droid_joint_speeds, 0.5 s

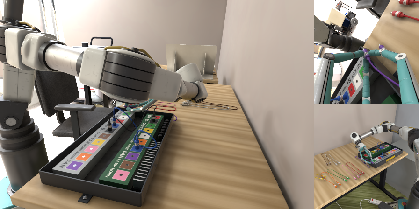R joints 97 60 -100 90 -40 95 -115, 430 -175 48, -63 57 -53, 40 -35 -85, 10, tips 0 -13 199, 11 5 199, -8 4 199. Torso joints 152. Base. Camera 187 -887 346, 44 82 -36, 89 -46 2

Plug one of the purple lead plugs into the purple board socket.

[0.25, 0.04, 0.04, 0.07, -0.02, 0.05, 0.18, 0.95, 0.000, 0.028, -0.011, -0.030, -0.019, -0.015, 0.030, -0.016, -0.015, -0.002, 0.000, 0.000, 0.000]
